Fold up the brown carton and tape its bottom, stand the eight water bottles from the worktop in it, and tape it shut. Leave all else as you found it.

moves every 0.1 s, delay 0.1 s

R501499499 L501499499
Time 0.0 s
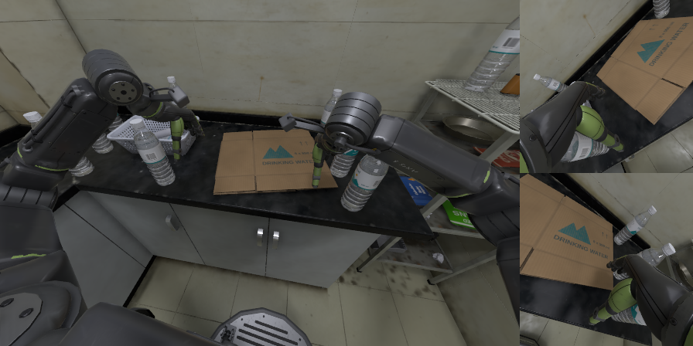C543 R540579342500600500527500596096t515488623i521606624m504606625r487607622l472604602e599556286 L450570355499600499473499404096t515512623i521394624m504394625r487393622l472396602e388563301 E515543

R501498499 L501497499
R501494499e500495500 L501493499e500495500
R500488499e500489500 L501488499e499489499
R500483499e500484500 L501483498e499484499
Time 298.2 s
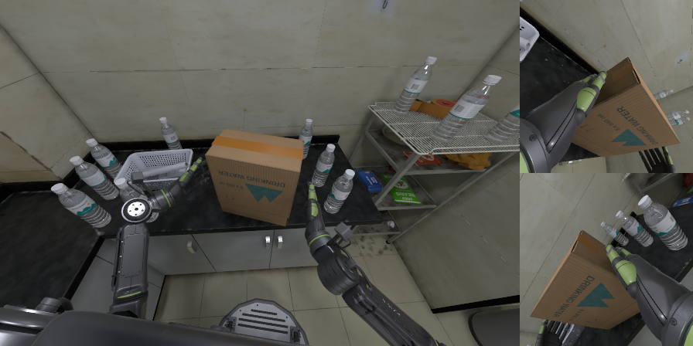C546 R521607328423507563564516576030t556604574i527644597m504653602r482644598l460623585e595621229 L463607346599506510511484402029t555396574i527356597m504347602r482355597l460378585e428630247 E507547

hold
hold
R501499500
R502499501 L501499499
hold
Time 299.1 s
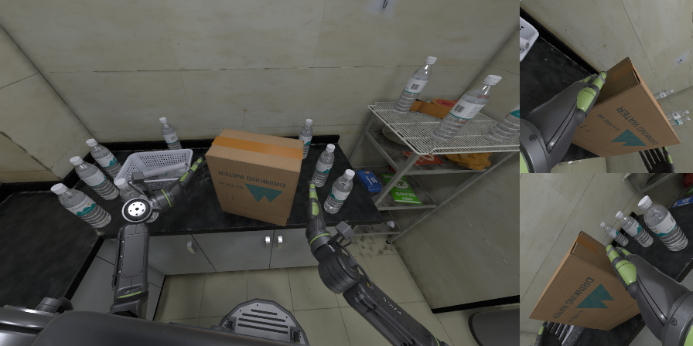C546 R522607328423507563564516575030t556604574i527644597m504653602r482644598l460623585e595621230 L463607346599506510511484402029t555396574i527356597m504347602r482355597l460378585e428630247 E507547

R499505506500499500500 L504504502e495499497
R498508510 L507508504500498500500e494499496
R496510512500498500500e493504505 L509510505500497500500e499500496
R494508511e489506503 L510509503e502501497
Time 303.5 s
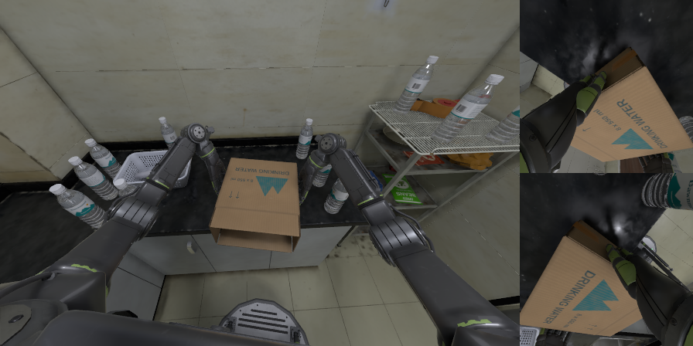C546 R525627359409541503540589480027t555604574i527641600m504651604r483642600l460622586e578598289 L477627365589541482543411511028t555396574i527359599m505349604r483358600l460377585e422597304 E507547

R510500492508501502500i499496504m499497503l500501499 L490499494508499496500i499502502r500502502
R510499488514501501500i499500500m500501499r500497502l500501499 L489497490514500496500i500498498m500506506r500497497
R507498482520501499500i500504495m500504496r500504496 L491497484520500497500i501496496m499500500r500496496
R503498479525500498500i501505494r500506494 L495498480524500497500m500496495r500497496
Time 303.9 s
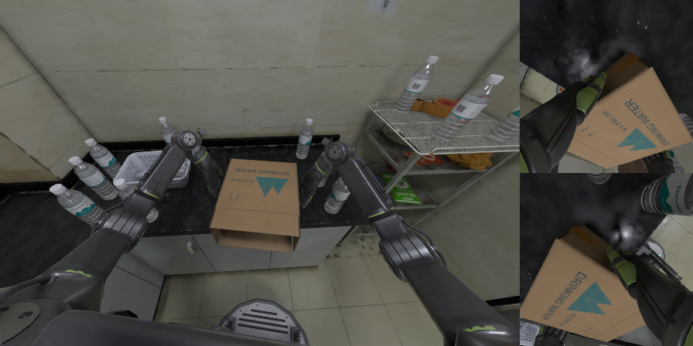C546 R529627355409540512540592497026t555604574i526640601m504651604r483639603l460623585e586605279 L473627361591540490539408493025t555396574i526358599m504355612r483357599l460377585e413603294 E507547

R500499478527500498500 L497499478526500496500m500494494
R499502479527500498500 L497501478527500496500m500493493r500499499
R498504480527500498500 L497504480527499496500m500495495
R498506481527501498500e513515454 L498506481526499496500
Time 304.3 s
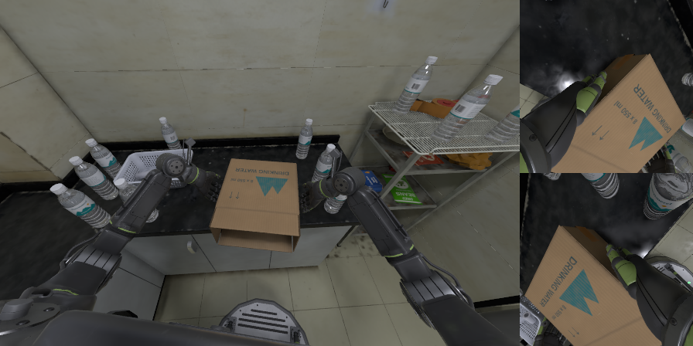C546 R528628347411536527544583534029t555604574i527643597m504653603r483644598l460623585e593614261 L472628354593536505535417457030t555396574i527357597m504347603r483355597l460377585e402611275 E507547

R499508481526501498500 L499507481526500497500
R499509483525500498500 L499508482526500497500
R499510485524500498500 L498509485524499497500
R499510487522501498500 L498510487521499497500
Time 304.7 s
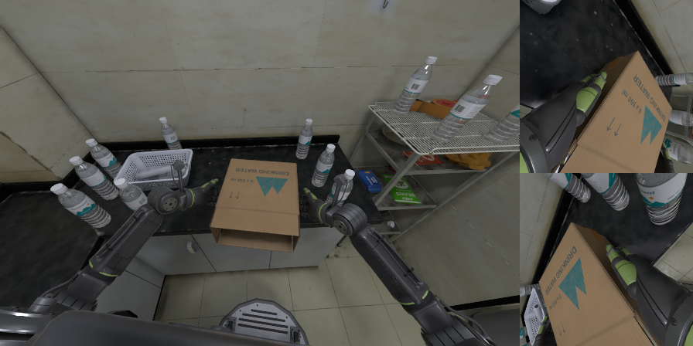C546 R528632341412527539547562562029t555604574i527643597m504653602r483644598l460623585e595620242 L471631347594528517532437429030t555396574i527357597m504346602r483355597l460377585e398615254 E507547

R499510489520501499500 L499511489520500497500
R499510491519500499500 L499511491519500497500e498499476
R499511492518500499500 L500510492518500497500e494496484
R499511492517501499500 L500510493518499498500e490492493
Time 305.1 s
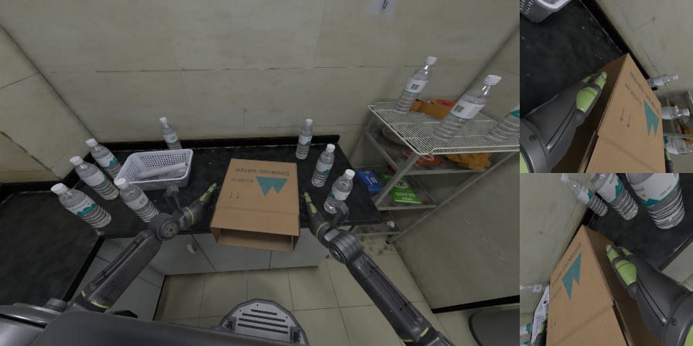C546 R527636337413517546548540578029t555604574i527643597m504653602r483644598l460623585e592623229 L471636343596518523529459413030t555396574i527357597m504346602r483355597l460377585e397615243 E507546

R498510494515501498500 L502510494515499498500e488491501
R495507496512501499500 L504507495512499498500
R491504498508500500500 L507504497508499499500
R489501500504500500500 L510501498
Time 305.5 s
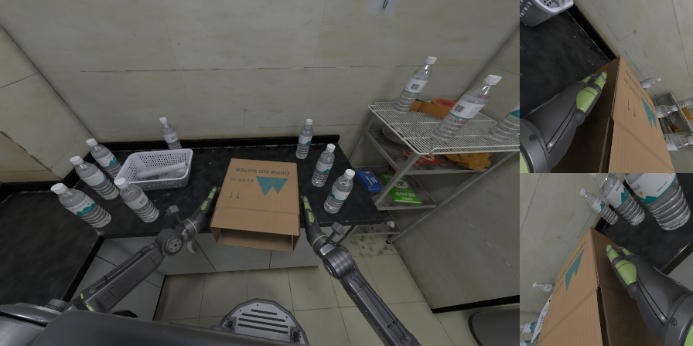C546 R525639335413510549550525583029t555604574i527643597m504653602r483644598l460623585e585626223 L472639341596511527529476408030t555396574i527357597m504346602r483355597l460377585e394613244 E507547

R489500501 L513500498
R489499501 L513499498
R491499500m501500500 L510499498m500501500
R492499500r499499501 L508499498i500501500m500502502
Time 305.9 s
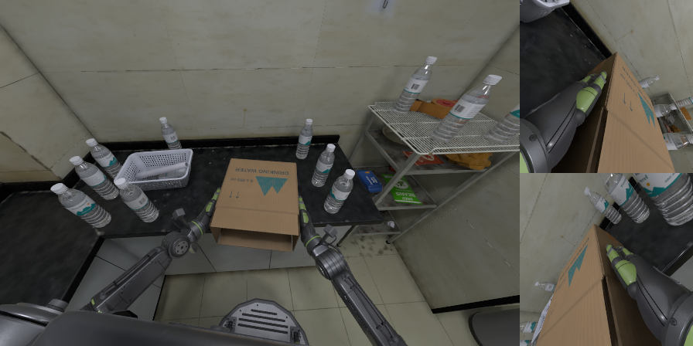C546 R521640336414511550551523583031t555604574i527645595m504655599r483646596l460623585e579628222 L476640341595511528530476408032t555396574i527355595m504344599r482353595l460377585e401618241 E507547

Ri500499502 L507499498500502499500i500501501
Rt502499501m500497504r499497503 Lt498499500i500503503l500501500
Ri499497504m500496505r499497504l500499501 Lt498499501i500502503m500504505r500503503l500501500
Ri499498503 Lt500500501m500505506r500503504l500501501
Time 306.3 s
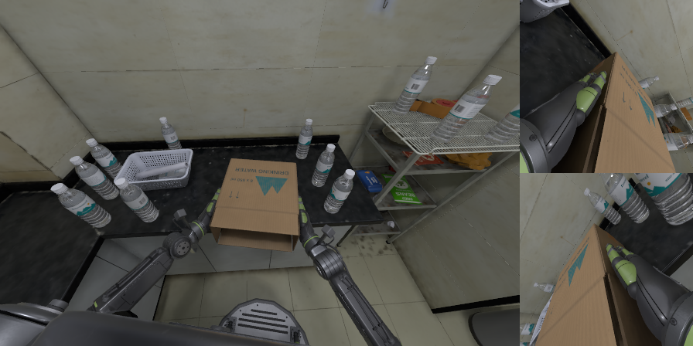C546 R521640336414511551552523582032t556604574i527645595m504656599r483647595l460623584e578628222 L477640341595511529531477408032t555396574i527354594m504344598r483353595l460377584e401618240 E507547

R495498499t499500501r499496504 Li500503504r500504505l499500500
R495496499m500496505r499496504l500499501 L506496499i499504505m500506507r500505506
R495494500i500497503m500495505 L506493499m500506507r499504504l500501502
R495488500498497502500i500497504r499496505 L506487499498502499500t501501500i500504505m500507507r500504505
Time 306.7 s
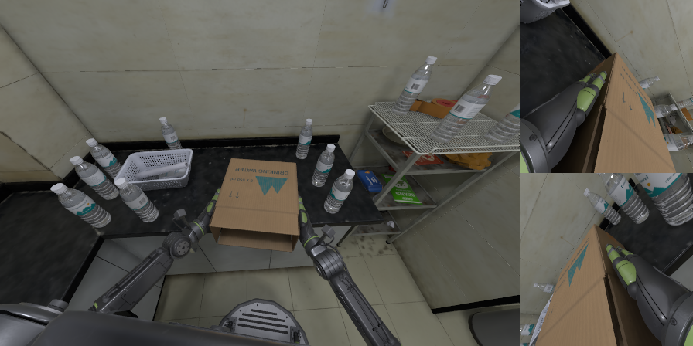C546 R521639336415511551552523582031t556604574i526645595m504655600r482646596l460623585e578628222 L476639341595512529531477408031t555396574i526355595m504345600r482354596l459377584e402619240 E507547

R495481502496497502500i500498502m501495506l500499501 L507481499495502499500t501500500i500504505m501507507r500505505l501501501
R495473505491496503500i501498502m501495506r500496505 L508473501490502499500m501507507r500505506l501500500
R495467509485495503500i501497503m502494506e525491535 L507467503485502500500i500504505
R494464511481494503500i501496504m502494506r500496505l500499501e526488547 L506464506481502500500m501507507r501505505
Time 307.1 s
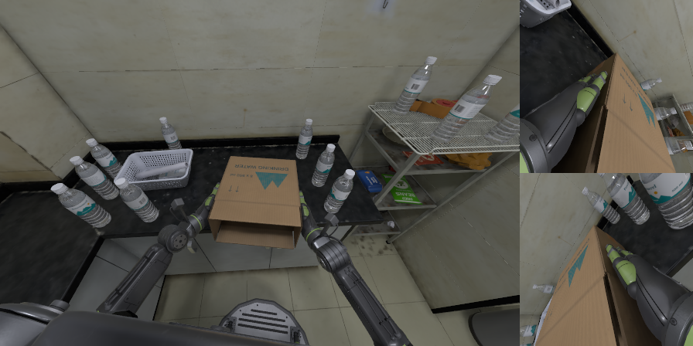C546 R521630338414517548551535578030t556604575i526644597m504654601r482645597l460622585e583627229 L476630343594517529533464413031t556396574i526355596m504346600r482354596l460377585e411624237 E507547

R493463513479494504500i501497502r500496504e521486554 L506463508479501500500i500505505m501507508
R491466513479494504500i501498501m502495506r500496504l500499501e514485557 L506466509478501500500i500507507m501506507r501505505
R491467513479493503500i501498501 L505468509478501499500i500506505
R491470513478493503500i501498500 L505470509478501498500i500504503m501507508r500506506
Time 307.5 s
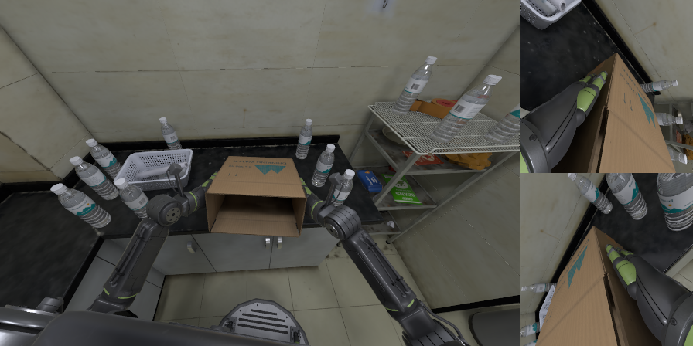C546 R521617344412528539548560564029t555604575i527643598m504653602r482645598l460622586e589621251 L475616347592528526538440430030t556396574i527357597m504346601r482355597l461377585e413624255 E507547

R491471513478493504500i501499499l501499501 L506472509478501498500
R491475513478494504500i501500498 L506477509478502498500i500505505r500506506
R490479514478494503500i500500499r500496504 L505480509478502498500i500504504r500505506
R490483514478494503500i500501498l500499502 L505483509478501497500m501508508
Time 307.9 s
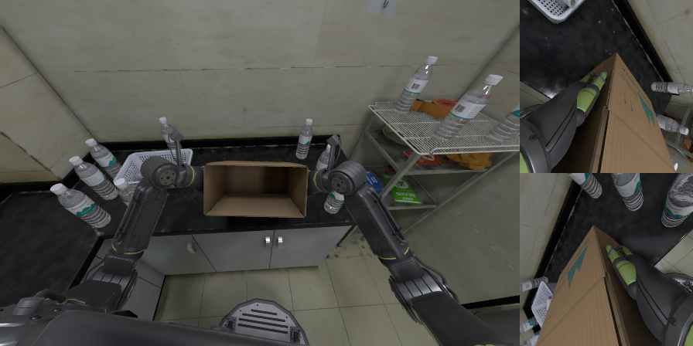C546 R520608350411537525544579542030t555604575i527644595m505654601r482645597l460622585e586611273 L474608351591537519541421455030t556396574i527357596m505346601r482355597l461377585e413617277 E507547

R490486514479494503500i500499502 L505486510478500497500r500506507e507478540
R490490514479495503500i499500502 L505490510478500496500m500508509e499473535
R489494514478496503500l500499501 L505494511478500496500e494471531
R489498514478496503500t500500499m501494507r499495505l500500501e484468531 L505498511478500496500i500505506e495472527
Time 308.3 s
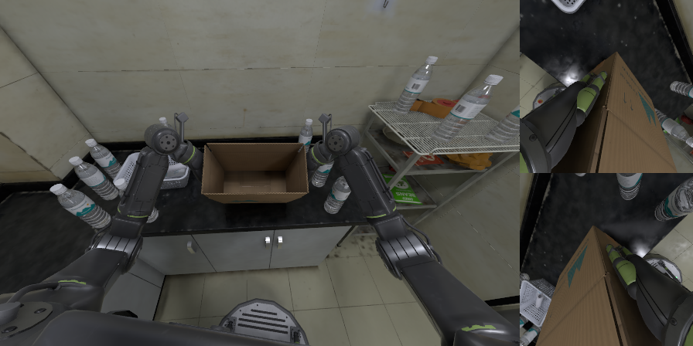C546 R519605357410542508543589516030t555604574i527645595m505654601r483645596l460623585e579599288 L473605356590542508543411484030t556396574i527356595m505345601r482355597l461377585e413605292 E507546

R489502514478496503500i500499502m501493507e489463529 L504501511478499495500m500508509e497474523
R490506514479497503500t501500500i500498502m501493507r499495506e486461527 L504505511479498495500i500506508m500509510e499476520
R490509512480497503500t500500501i500499501r499494506e479462525 L505508510480498495500i500505506e502479517
R490509510483498503500l500498502e476467520 L505509508483498495500m500510510e503482514
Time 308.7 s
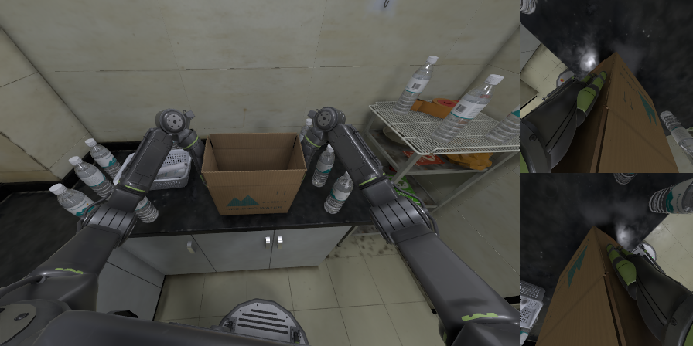C546 R518608363410542491543590489030t556604574i527645596m505654601r482645597l460623585e574583299 L472608361590543498543411514031t556396574i527356596m505346601r482355597l461377585e411594301 E507547

R491510507488499503500t500500501i500498502e476474515 L505510506488498495500e503489509
R495509502494500503500t501499501m501493508r500494507l500499501 L503509502494498495500e500495504
R499506499498500503500t499500501i500498502r500494507 L501507500498499495500i499504505m500508508e497498499
R506505498t498501500i500498502r500494507 L497505498m500508508e493498497
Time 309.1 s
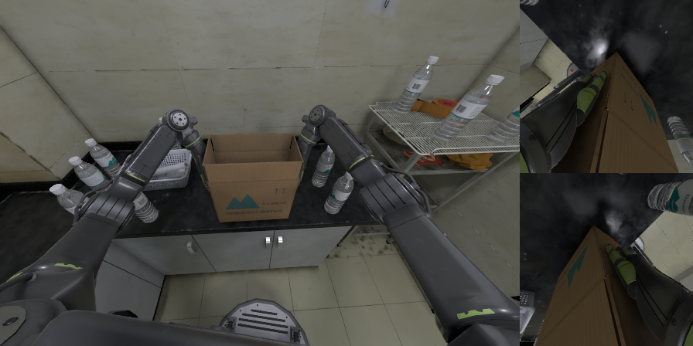C546 R518613365410541484544587479029t556603575i527643597m505652603r482643599l460622586e569576303 L471613362591541494541413525029t556396574i527358598m505348603r483357599l461377585e411589303 E507547

R512503500t499501500i500499501r500496504l500500499 L492502498r500504504e491498496
R513502500i500501499m500496504r501499502 L491500498i499503503m500505505r500503503
R511500499m500499500r500503497l500501499 L492499499i500498497m500504503r500498498
Rm499505495r500504495 L495498499i501496495m500497497r500495495
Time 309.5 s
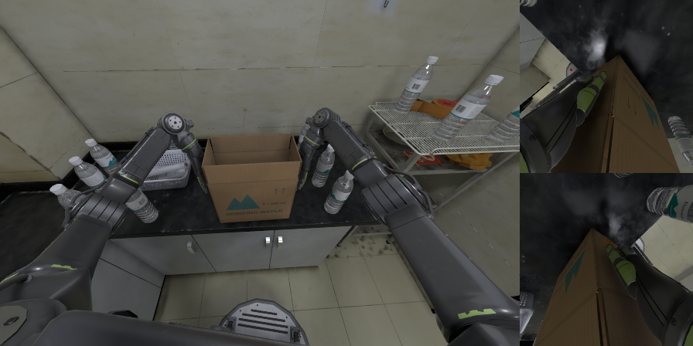C546 R522614365409539485541589479026t555604574i527643597m505647609r482641602l460623585e570576302 L467614362592538494539411526024t556396574i526361601m505355610r483360603l461377585e407589301 E507547

R502498498m499506494 Lm500493493r500495495
Rm500504495r500503497 Lm500493493
Rm500502498
hold
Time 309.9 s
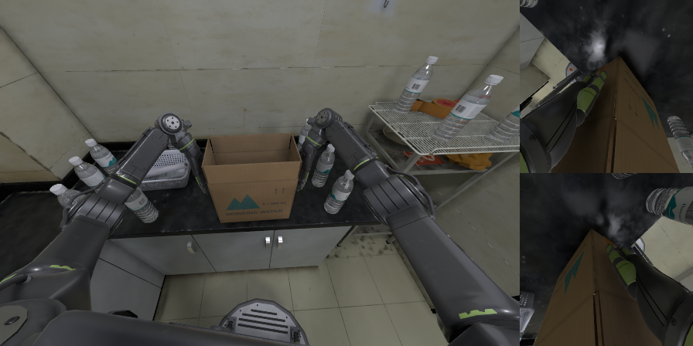C546 R522614365409538485541589479029t555604574i527643597m504653602r482645597l460623585e571576302 L466614362592538495538411526029t556396574i527357597m505347603r482355598l461377585e407589301 E507547

Lr500500499
R501498497 L502498498
Rm500501499
R502499497
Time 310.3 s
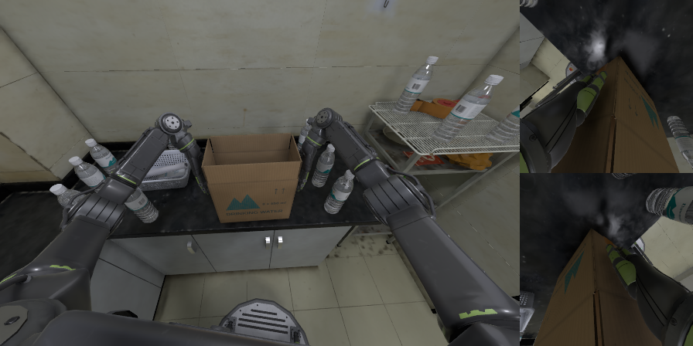C546 R522613365409538485541589479030t555604574i527643597m504654602r482645597l460623585e571577302 L467613362592538495538411526029t556396574i527357597m505347602r482355597l461377585e406589301 E507547

Rm500501498
R501499498 Lr500500501
hold
R501494498m500501498 L501495498
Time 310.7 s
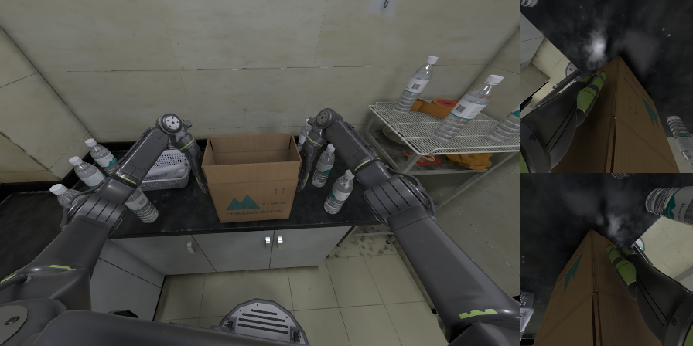C546 R522614365409538485541589479029t555604574i527643597m504652604r482645597l460623585e571577302 L467613362592538495538411526029t556396574i527357597m505347602r482355597l461377585e407589301 E507547

R501487497502500500500m500501498e507494500 L500487497502500500500
R502476496504500501500m500502497e517489499 L499475496504500501500r500500499e491488501
R504464494506500501500e521485498 L499462493506500501500e485481501
R505454493507500501500m500503496e520484498 L498453492507500500500r500500499e486478501
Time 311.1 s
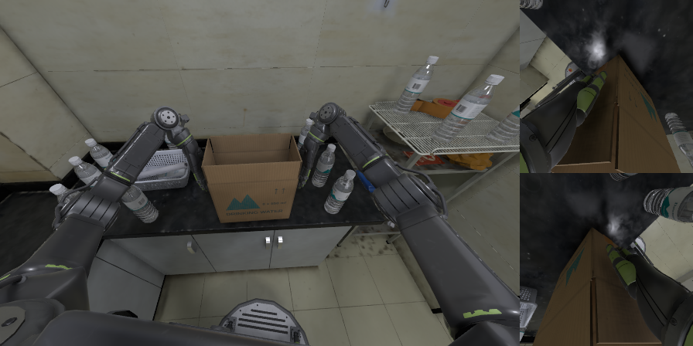C546 R523604364409539487541590483028t555604574i527643597m504651606r482645597l460623585e578573301 L466603361592539497539410521029t556396574i527357597m505347602r482355597l461377585e403584301 E507547

R504450492507500501500 L498449492508500500500e486475501
R503448493508500501500 L498447492508500501500e489474503
R503448493509500501500 L499447492509500501500e490472503
R503448492509500501500 L500447492509500500500e491472502
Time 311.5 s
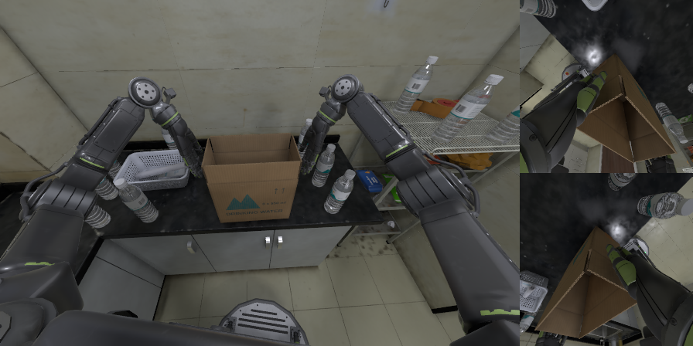C546 R524582362408540492540591494028t555604574i527643597m504651606r482645597l460623585e585566301 L465581358592540502539409510029t556396574i527357597m505347602r482355597l461377585e397573301 E507547

R502449492509499501500 L501448491509500500500e494475502
R503453492509498501500e507478500 L499453492510502501500e495474501
R505459492510497500500e510474497 L496461494511505502500e494475500
R509471492510493498500 L493474497511508503500e497484500
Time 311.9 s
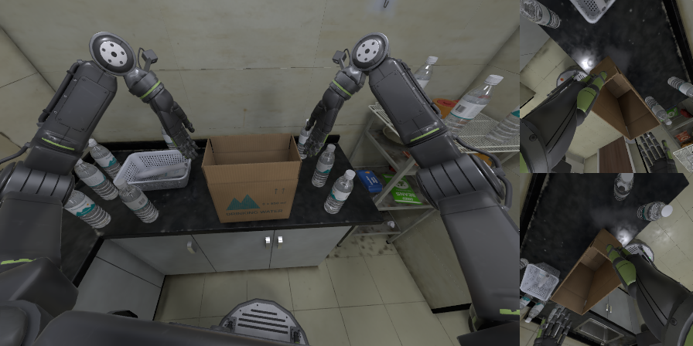C546 R525563359409540495540591508028t555604574i527643597m504651606r482645597l460623585e589557300 L464562356591541505541409495029t556396574i527357597m505347602r482355597l461377585e394561302 E507546

R514485492511489497500 L488488500511512504500
R517498493512485496500 L484499503511516505500
R520507494512483494500 L481507505512518506500
R522511493512482493500 L480510506512519507500
